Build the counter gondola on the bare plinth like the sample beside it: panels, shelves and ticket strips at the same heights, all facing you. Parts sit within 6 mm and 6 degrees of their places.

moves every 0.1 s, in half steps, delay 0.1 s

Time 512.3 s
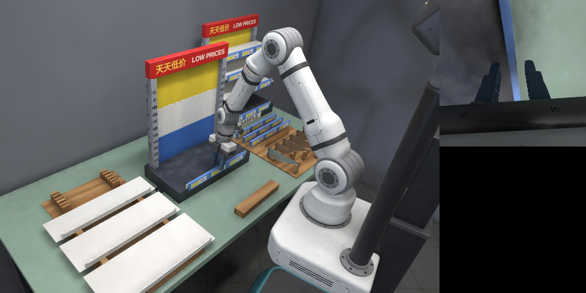C535 R516716526490599491569500428030e554578495

R553448558504542501500
R577462571503558497500
R595478575503570495500
R609494573499576492500
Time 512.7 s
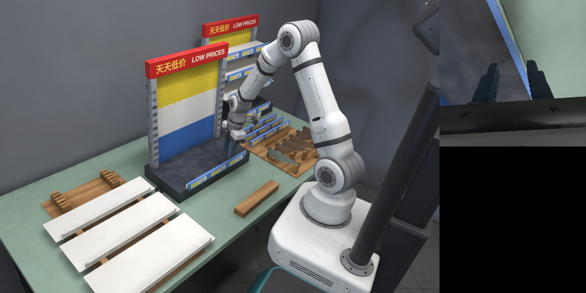C535 R530708539489599497538502407035e566573496

R617504566499580490500
R623512558496580489500
R626516552497580491500
R629518549497580491500
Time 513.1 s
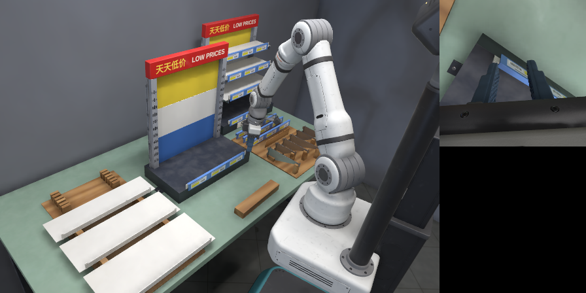C535 R554710551495600500483499401035e577573503

R628518547499578492500
R622518541499568492500
R609518535500556494500
R584514524499540496500
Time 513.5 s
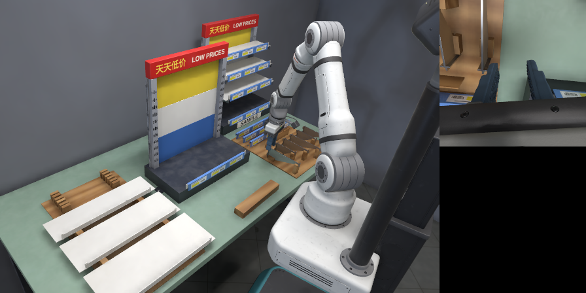C535 R579713559499600500439500421035e588576509

R556510515499524498500
R528506507499512498500
hold
hold
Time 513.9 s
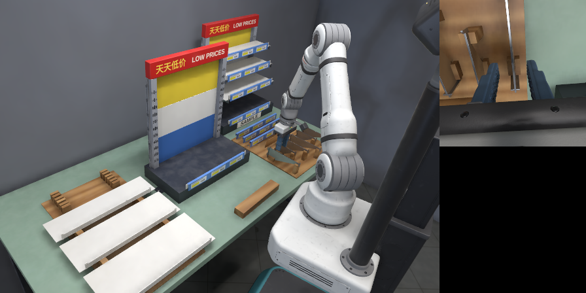C535 R586715561500600499430500428035e592577512

hold
hold
R500508500
R502520499
R502536499
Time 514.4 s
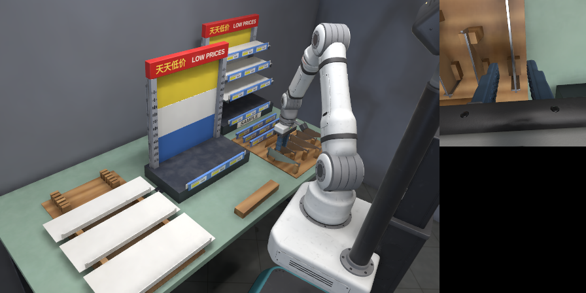C535 R586716561500600499430500428035e592578513

R500546500
R500550500
R500546500
R502536499
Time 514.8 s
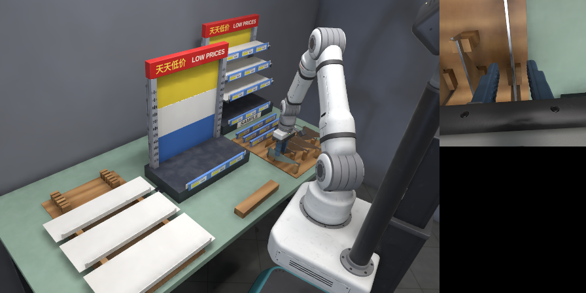C535 R586725561500600499430500428035e591584519

R500524500500500500465
hold
hold
hold
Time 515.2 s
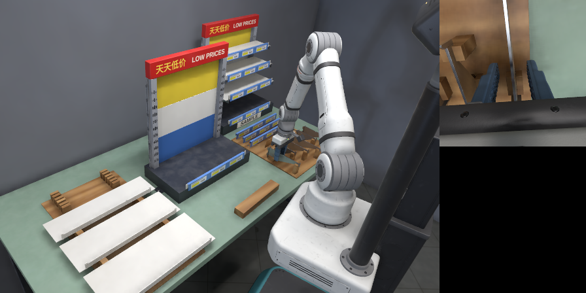C535 R586729561500600499430500428029e591586521

hold
hold
hold
hold
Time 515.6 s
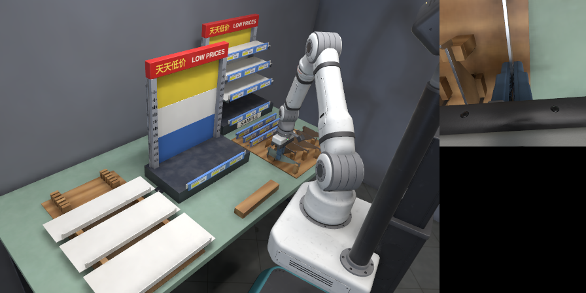C535 R586729561500600499430500428003e591586520

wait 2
R500496500
R500488500
R500474500
R500462500
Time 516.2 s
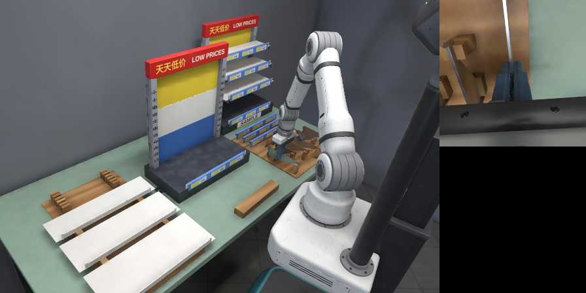C535 R586727561500600499430500428002e591585519

R494450500
R484442503
R462434507
R440432510
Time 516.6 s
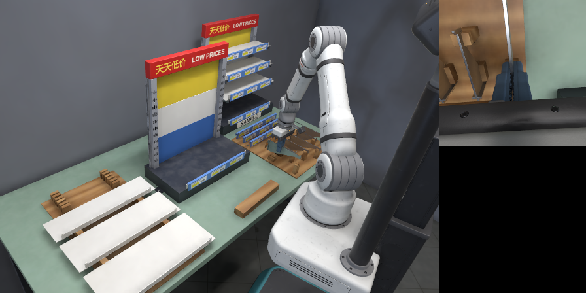C535 R583716562500600499430500428002e590578512

R417432511
R398434511
R386440513
R381448515
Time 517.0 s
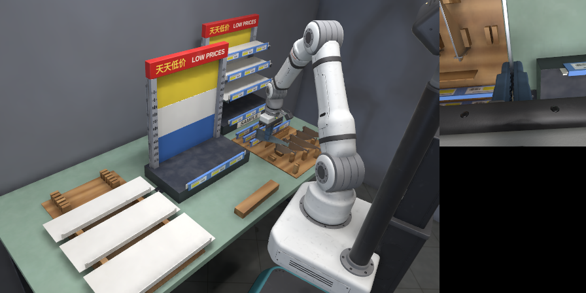C535 R564703564501600499430500428002e581574505

R378460520
R378470527
R386482532
R403490533
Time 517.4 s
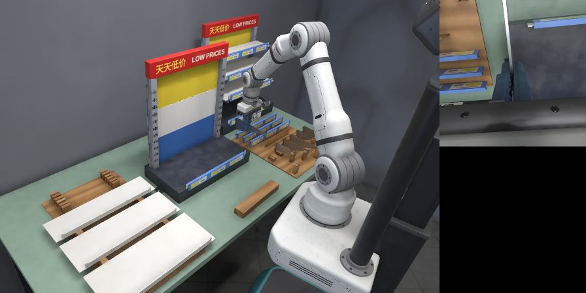C535 R540696570501600499430500428002e571577505

R432496525
R460498518
R482500510
hold
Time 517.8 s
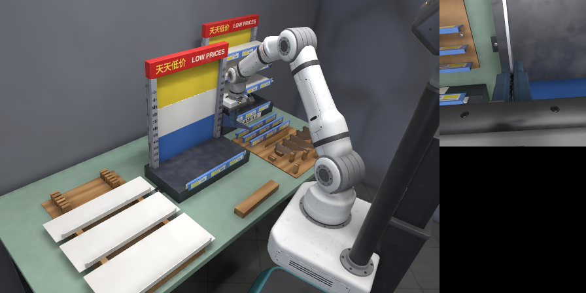C535 R530696574501600499430500428002e566582508

hold
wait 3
R499498503
R496498506501498497500
R492500507
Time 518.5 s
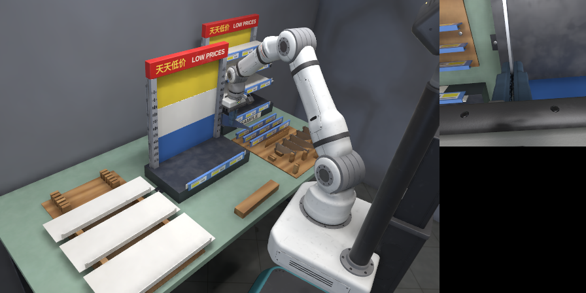C535 R529696574501600500431500428002e565582508

R492500507
R494500506
R496498506
R497498505
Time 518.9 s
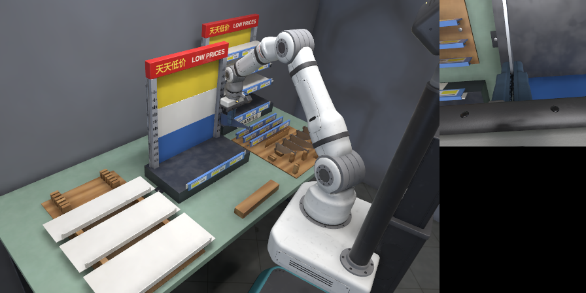C535 R528696576502600500431501428002e564583509

R499498504
R500498506501500502500
R501498508
R501498508
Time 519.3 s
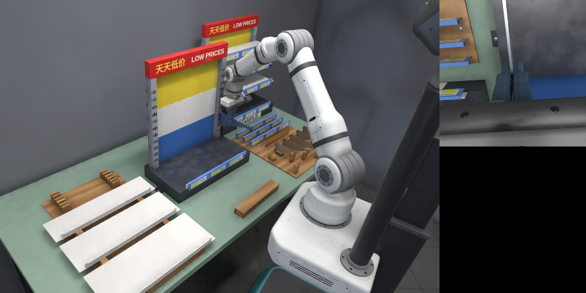C535 R528696576502600499431501427002e564584509

R501500508
R499500504
R498500501
hold
